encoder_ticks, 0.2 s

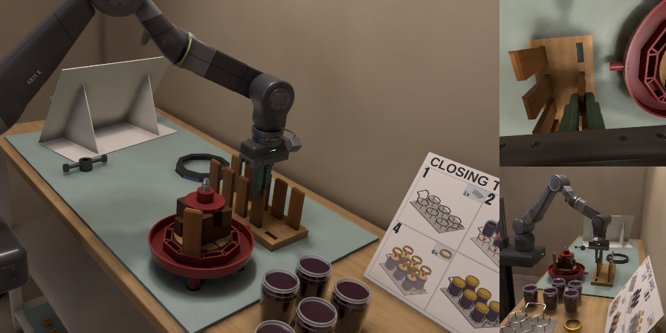R joints 18 54 59 0 67 72, 638 -260 122, -1 0 -100, -100 0 1, 9. Torso joints 520. Base. Camera -44 -929 600, 63 66 -40, 75 -66 10
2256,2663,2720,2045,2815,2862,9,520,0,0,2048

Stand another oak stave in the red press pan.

2256,2662,2720,2045,2815,2862,0,520,0,0,2048
